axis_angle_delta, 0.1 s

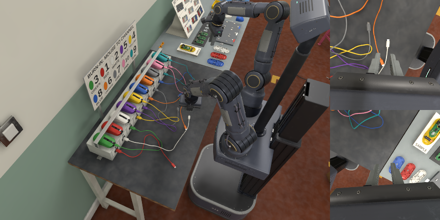R 386 -418 237, 7 5 -100, 59 -81 0, 26. L 349 47 114, 6 -21 -98, -96 -29 0, 22. Base. Camera 152 875 1187, 23 -57 -79, -91 -40 2

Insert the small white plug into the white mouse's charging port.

right position: 0.0 0.0 0.0
left position: -0.7 -0.7 -2.9; rotation: -0.60 -0.12 -0.79 1.1
